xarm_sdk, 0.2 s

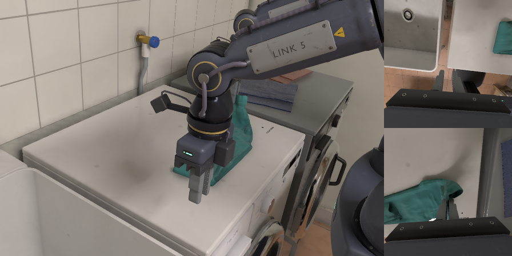R 548 -129 86, 1 1 -100, -2 -100 -1, 5. L 386 367 127, 0 0 -100, 0 -100 0, 19. Base. Camera 174 824 525, 41 -78 -48, -86 -51 10
right.set_servo_cartesian([547.8, -129.0, 86.4, -179.3, -0.4, -1.3])
right.set_gripper_position(35)
left.set_servo_cartesian([386.3, 367.0, 127.1, 179.9, 0.1, -0.2])
left.set_gripper_position(145)
base.move(0.0, 0.0, 0.0)

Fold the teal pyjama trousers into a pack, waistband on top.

right.set_servo_cartesian([546.9, -105.3, 109.7, -180.7, -1.0, -0.8])
right.set_gripper_position(16)
left.set_servo_cartesian([386.3, 366.9, 127.0, 179.9, 0.1, -0.2])
base.move(-0.1, 0.0, 0.0)
